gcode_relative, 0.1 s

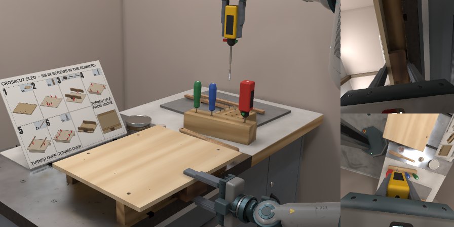R 390 -455 398, 1 2 -100, 93 -36 0, 42. L 463 -29 42, 85 -53 0, 0 0 -100, 60. Base. Camera 310 1064 624, 18 -93 -32, -98 -19 1

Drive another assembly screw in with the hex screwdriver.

T1 G91 G1 X9.4 Y26.2 Z-5.8 A0.0 B0.1 C4.3 S31.7
T2 G91 G1 X0.0 Y0.0 Z0.0 A0.0 B0.0 C0.0 S20.1
